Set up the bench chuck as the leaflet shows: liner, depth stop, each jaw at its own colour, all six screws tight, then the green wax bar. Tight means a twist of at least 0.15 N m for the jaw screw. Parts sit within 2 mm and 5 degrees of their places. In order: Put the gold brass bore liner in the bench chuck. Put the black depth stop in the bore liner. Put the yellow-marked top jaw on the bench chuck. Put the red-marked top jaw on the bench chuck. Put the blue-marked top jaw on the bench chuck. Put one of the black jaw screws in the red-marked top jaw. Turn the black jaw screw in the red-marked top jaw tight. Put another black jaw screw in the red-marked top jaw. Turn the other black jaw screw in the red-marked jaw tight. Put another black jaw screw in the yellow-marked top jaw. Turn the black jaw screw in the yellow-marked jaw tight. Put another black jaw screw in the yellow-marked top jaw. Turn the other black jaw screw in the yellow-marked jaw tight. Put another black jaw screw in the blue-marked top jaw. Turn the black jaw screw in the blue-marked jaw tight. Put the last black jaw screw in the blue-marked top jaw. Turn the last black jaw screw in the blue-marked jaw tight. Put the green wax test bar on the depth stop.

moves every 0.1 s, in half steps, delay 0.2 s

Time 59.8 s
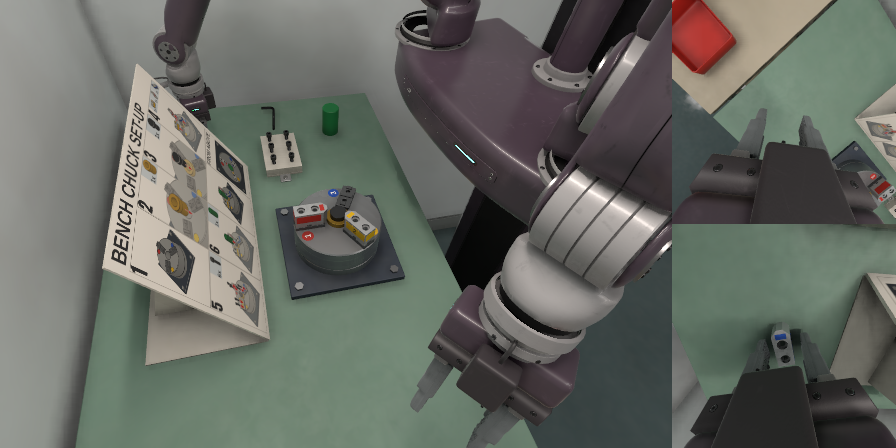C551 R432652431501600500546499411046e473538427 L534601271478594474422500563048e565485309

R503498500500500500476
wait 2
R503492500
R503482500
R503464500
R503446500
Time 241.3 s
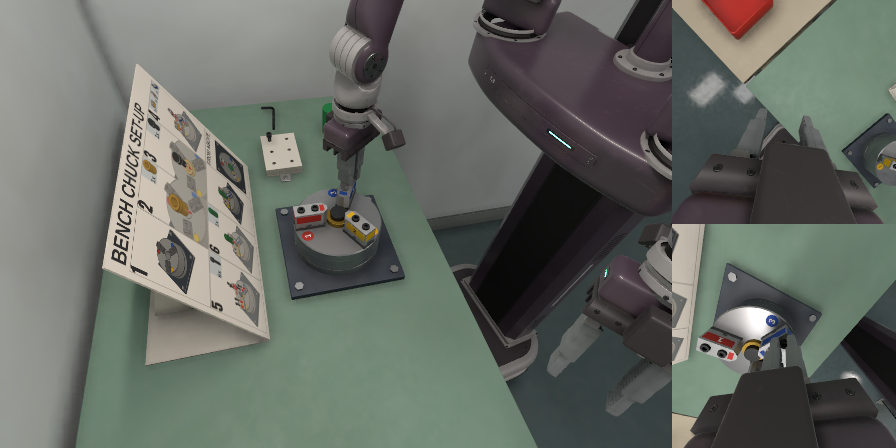C551 R515627379501600500572499570010e539507397 L570601280478594474422499563048e601484318

R501498504500622500500
R501498504501620499500
R501498504501612499500
R501498504500570500500
hold
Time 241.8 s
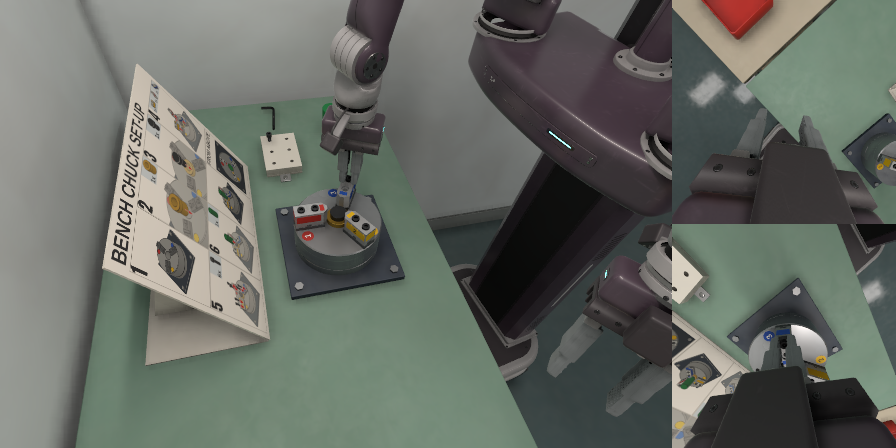C551 R515627379501600500594499466010e539507397 L570602280478594474422499563048e601485318

R501498504500504500500
hold
R501498504500494500514
R501496504500466500506
R500496503500432500500
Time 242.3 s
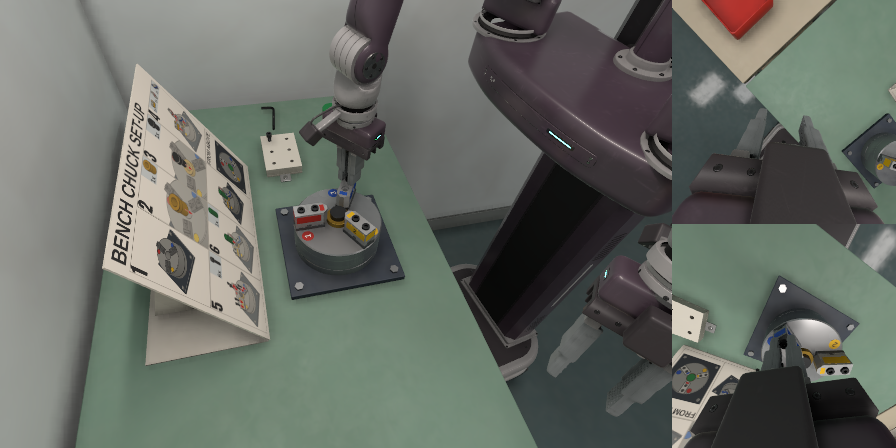C551 R515627379501600500579499438010e539507397 L570602280478594474422499563048e601485318

R500498503500404500500
R501498501500388500500
R501498501499382501500
R501498501499380501500
R501498501500378500500
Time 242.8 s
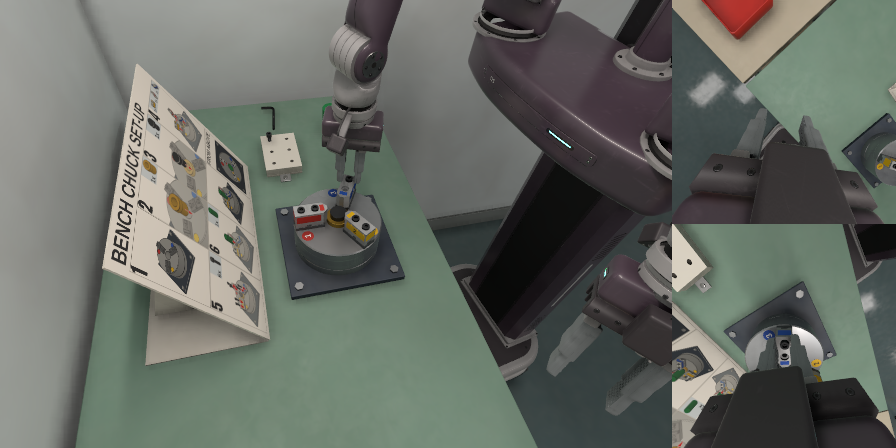C551 R515627379501600501599499510016e539507397 L570601280478594474422499563048e601485318

R501498501500378500500
R501500501500380500500
R501500501500380500500
R501498501499380499500
R501498501499378499500
